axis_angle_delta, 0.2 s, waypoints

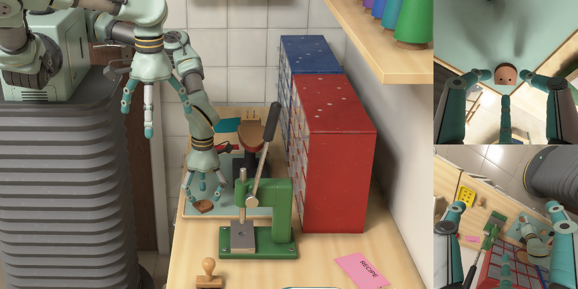R 372 -383 380, 0 0 -100, 0 100 0, 142, tips 0 -82 147, 71 41 147, -71 41 147. L 465 -181 52, 0 0 -100, 93 -38 0, 57, tips 0 36 147, 32 -18 146, -31 -18 146. Base. Camera 544 -1474 868, -3 89 -46, 100 3 -1

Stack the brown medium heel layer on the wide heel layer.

right position: 0.0 0.0 0.0
left position: 0.0 -0.1 -1.8; rotation: 0.15 0.12 -0.98 0.3; gripper: 5.7; thumb: 0.0 0.0 0.0; index: 0.0 0.0 0.0; middle: 0.0 0.0 0.0
base: 0.0 0.0 0.0
